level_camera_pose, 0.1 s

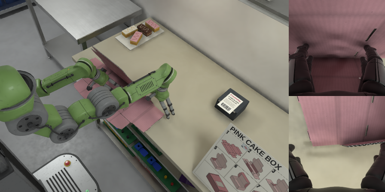R 84 1043 760, -11 99 11, -67 -15 72, 126, tips 19 -101 127, 18 104 127, -18 101 129, -18 -103 129. L -164 1054 902, 39 84 37, -69 0 73, 126, tips 18 76 146, 18 -78 145, -18 -75 147, -18 75 147. Base. Camera 1958, 2 79 61, 100 -2 0
R521761440489599511433485572126t500500500i500500500m500500500r500500500 L459763476539584537431500573126t500500500i500500500m500500500r500500500 B500500500

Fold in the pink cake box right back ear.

R531762441497599510431491572126i500499501m500502498 L459768476522595521431500572122t504484505i500518506
